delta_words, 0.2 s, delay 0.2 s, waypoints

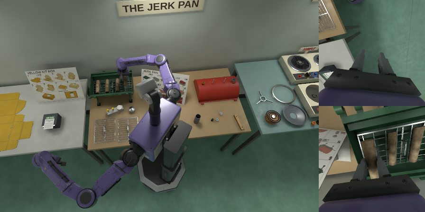R -304 1383 1039, -1 100 0, -99 -1 -12, 31. L -644 1278 259, 0 100 0, -29 0 -96, 40. Base. Camera 1591, 0 88 48, 100 0 0

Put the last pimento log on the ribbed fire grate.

R right 1 down 17 tipaway 0 close 31 L near 1 tipaway 0 open 1 B500500501
